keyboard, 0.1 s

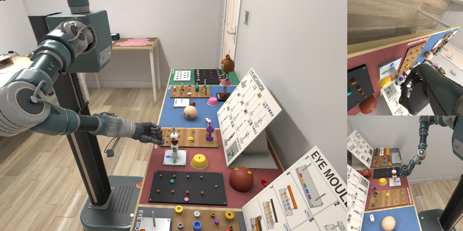R -52 525 660, 93 25 -26, 12 49 87, 2, tips 18 34 106, 18 58 108, 7 44 67, -10 41 60, -22 40 54. Base. Camera 615, -2 52 85, 100 4 0

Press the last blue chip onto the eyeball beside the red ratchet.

> d1 r3 w3 k3 q2 l2 x2
